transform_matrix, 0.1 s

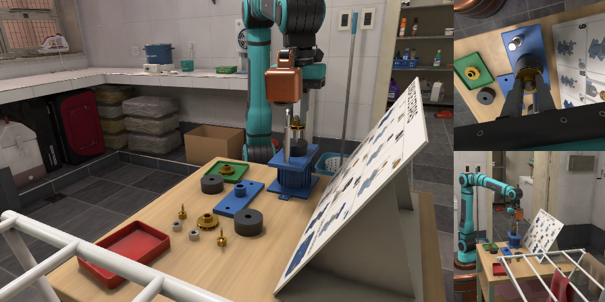R 626 135 975, 0 0 -100, 32 95 0, 20. Camera 1333 107 1170, -91 -18 -36, -18 98 -5
matrix: -0.948 0.319 0.002 0.626 0.319 0.948 0.001 0.135 -0.001 0.002 -1.000 0.975; gripper: 0.020

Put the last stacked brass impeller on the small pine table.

matrix: -0.948 0.318 0.003 0.627 0.318 0.948 0.002 0.134 -0.002 0.003 -1.000 1.032; gripper: 0.000
